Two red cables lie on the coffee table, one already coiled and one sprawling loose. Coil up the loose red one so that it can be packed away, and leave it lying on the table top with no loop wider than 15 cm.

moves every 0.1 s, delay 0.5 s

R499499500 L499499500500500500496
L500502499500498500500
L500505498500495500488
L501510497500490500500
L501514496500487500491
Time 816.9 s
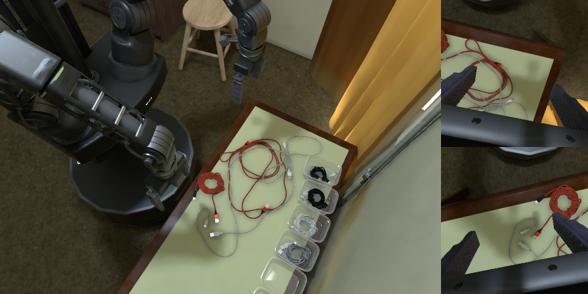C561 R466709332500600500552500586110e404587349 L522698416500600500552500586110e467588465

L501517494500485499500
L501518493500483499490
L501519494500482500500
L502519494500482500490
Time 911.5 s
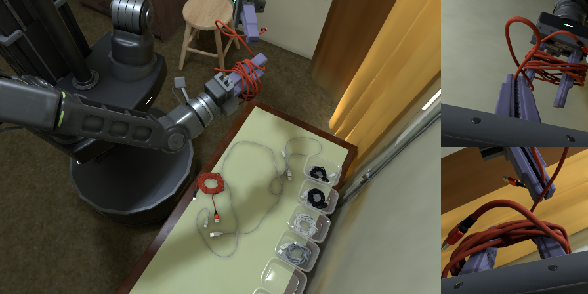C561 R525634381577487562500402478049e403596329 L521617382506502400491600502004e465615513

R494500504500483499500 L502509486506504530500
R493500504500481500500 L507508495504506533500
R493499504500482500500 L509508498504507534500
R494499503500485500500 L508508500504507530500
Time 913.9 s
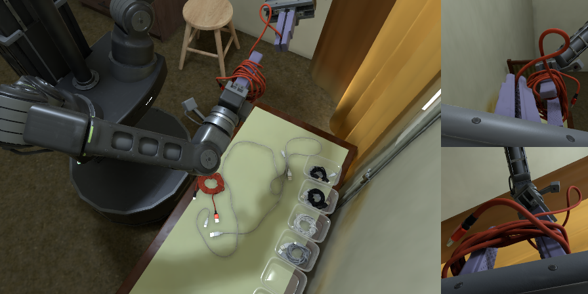C561 R522634384545486588509402480049e415605325 L535621384476506403408530525004e478606493

L506538508501500506500
L505538504501500505500
L504533503501500503500
L502524502501500502500
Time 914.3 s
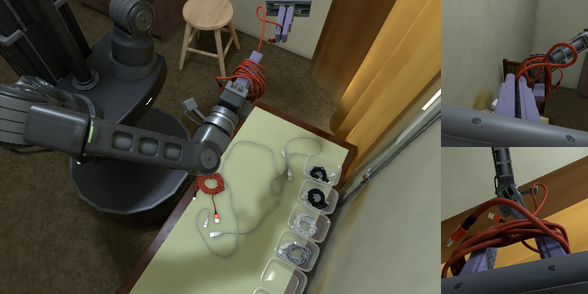C561 R522634384546486588509402480049e415605325 L537631398476500403404511524004e480615502

L501512501501500501500
hold
hold
hold
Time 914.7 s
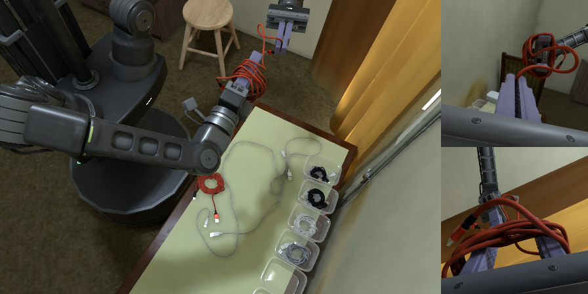C561 R522634384546487588509402480049e415605325 L540648402476499403403502524004e484624504

hold
L497509494
L495520488
L493530483
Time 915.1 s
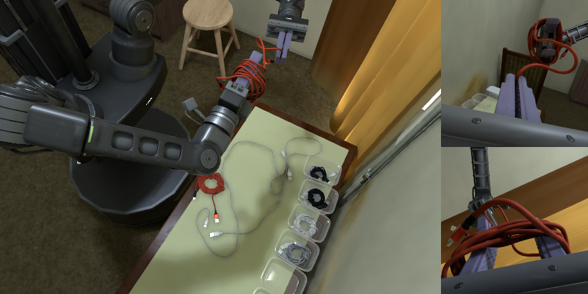C561 R522634384546486588509402480049e415605325 L541653403476500403403500524004e485626504

L492537479e512523499
L491542476e513527498
L490542475e513526495
L490538476e512523493
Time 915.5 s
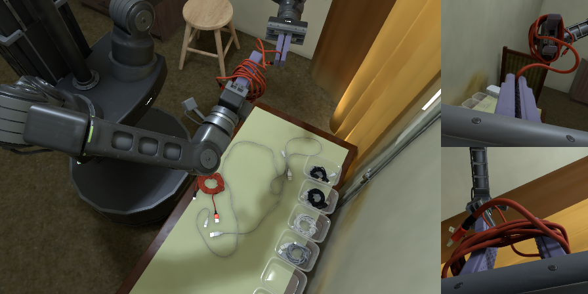C561 R522634384546486588509402480049e415605325 L540657400475499403403500525004e487628504

L489532476e511520492
L488528475e510520492
L487527474
L487526474
